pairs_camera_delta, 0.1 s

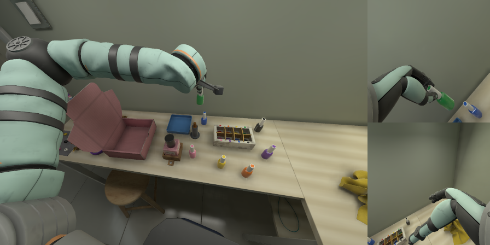R 315 -19 79, -31 -3 95, 89 -36 28, 81, tips 13 -10 103, 18 89 104, 3 90 105. L 62 -123 442, 16 39 91, -24 91 -35, 11, tips 12 -27 104, 17 -51 106, 3 -49 106. Base. Head 19 36. Camera 472, -8 -66 -75

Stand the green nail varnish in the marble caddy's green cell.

R: position x=+0 y=+0 z=+0 rotation rx=+0.1 ry=-0.1 rz=+0.0 | L: position x=+48 y=+20 z=-4 rotation rx=+0.0 ry=+4.7 rz=+5.5 grip=-11 thumb thumb_x=+0 thumb_y=-4 thumb_z=-1 index index_x=+0 index_y=+2 index_z=-1 middle middle_x=+0 middle_y=+1 middle_z=-1 | base forward=+0 left=+0 turn_left=+0.0 | head pan=-0.1 tilt=-0.1
